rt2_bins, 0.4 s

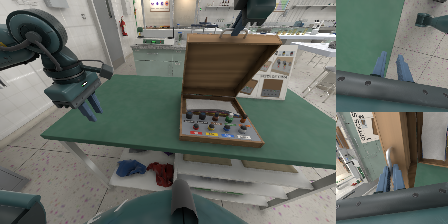R 584 -167 1152, 71 0 -70, -70 -1 -71, 8. L 352 258 953, 9 1 -100, -100 2 -9, 24. Base. Head 6 40. Camera 114 9 1182, 76 7 -64, 10 -100 0

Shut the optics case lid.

0 151 128 128 128 128 128 239 128 128 128 128 128 128 199 105 128 128 128 128
